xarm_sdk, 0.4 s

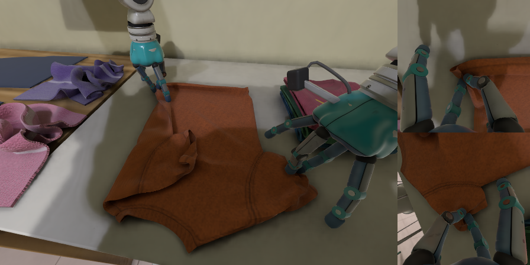R 304 -121 32, -13 36 -92, 33 -87 -38, 0, tips 0 -3 124, 75 0 122, 0 9 125, -76 0 122. L 541 204 15, -1 1 -100, 74 -67 -1, 0, tips 0 9 125, 77 0 121, 0 -2 126, -78 0 121. Base. Head 9 46. Camera 157 12 242, 69 10 -72, 15 -99 0
right.set_servo_cartesian([304.3, -121.2, 31.8, -157.6, -0.3, 20.5])
right.set_gripper_position(0)
right.move_thumb(0.0, -3.3, 124.0)
right.move_index(75.2, 0.0, 122.1)
right.move_middle(0.0, 9.5, 124.8)
right.move_ring(-75.5, 0.0, 122.0)
left.set_servo_cartesian([540.9, 204.5, 15.5, -179.4, -0.1, 47.7])
left.set_gripper_position(0)
left.move_thumb(0.0, 8.5, 124.6)
left.move_index(77.0, 0.0, 121.3)
left.move_middle(0.0, -1.7, 126.1)
left.move_ring(-78.3, 0.0, 120.9)
base.move(0.0, 0.0, 0.0)
head.move(8.6, 45.8)

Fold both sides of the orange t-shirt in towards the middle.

right.set_servo_cartesian([304.5, -121.1, 31.8, -157.6, -0.3, 20.5])
right.move_thumb(0.0, 20.4, 106.2)
right.move_index(75.6, 0.0, 121.7)
right.move_middle(0.0, -25.3, 96.1)
right.move_ring(-75.4, 0.0, 122.1)
left.set_servo_cartesian([541.4, 204.3, 17.5, -179.3, -0.1, 47.7])
left.move_thumb(0.0, -17.6, 106.1)
left.move_index(76.0, 0.0, 121.3)
left.move_middle(0.0, 35.4, 96.5)
left.move_ring(-75.1, 0.0, 121.6)
